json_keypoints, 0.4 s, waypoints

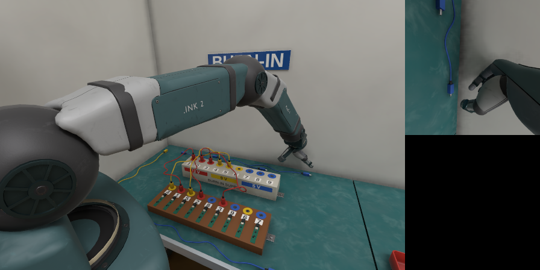R 843 -33 62, 37 -53 -76, 71 69 -14, 14, tips 15 26 124, 15 67 125, 6 43 74. Base. Camera 62 -236 508, 64 66 -39, 70 -71 -6
{"arm": {"points": [798.2, 31.3, 153.5, 830.6, -44.3, 64.6, 854.7, -20.9, 59.9], "thumb": [14.5, 26.1, 124.2], "index": [15.2, 67.1, 125.2], "middle": [5.8, 42.9, 74.1]}, "base": [0.0, 0.0, 0.000]}

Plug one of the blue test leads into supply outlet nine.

{"arm": {"points": [798.3, 32.1, 104.7, 831.4, -43.4, 15.9, 855.0, -20.4, 11.3], "thumb": [14.7, 26.1, 124.2], "index": [15.0, 67.1, 125.2], "middle": [6.2, 43.2, 73.9]}}
